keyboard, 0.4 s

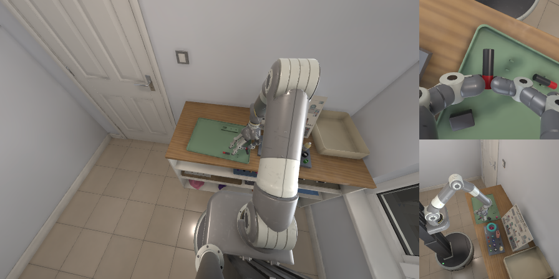R 238 787 462, -8 95 -29, -98 -13 -15, 6, tips 0 -17 158, 30 95 176, 0 12 160, -30 95 176. Base. Camera 1723, 0 83 56, 100 0 0

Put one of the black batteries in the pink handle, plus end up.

> d27 r16 w7 i3 e25 x6
